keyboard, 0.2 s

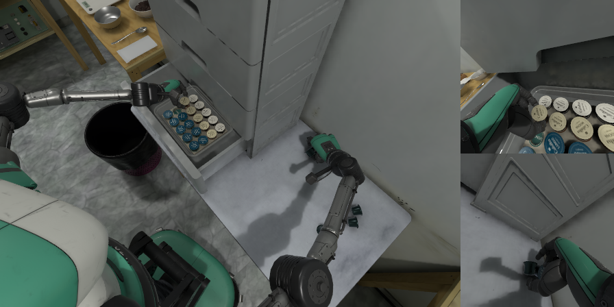R 269 810 394, 5 96 27, -33 -24 91, 26, tips 15 18 124, 15 75 125, 6 43 74, -10 40 66, -22 39 59. L -196 779 595, 28 96 3, -21 9 -97, 13, tips 15 -27 124, 16 -66 125, 7 -45 63, -10 -43 56, -22 -42 51. Base. Camera 850, -2 90 43, 100 3 0

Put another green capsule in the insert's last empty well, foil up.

R> f11 w4 q1 L> f5 w1 x13
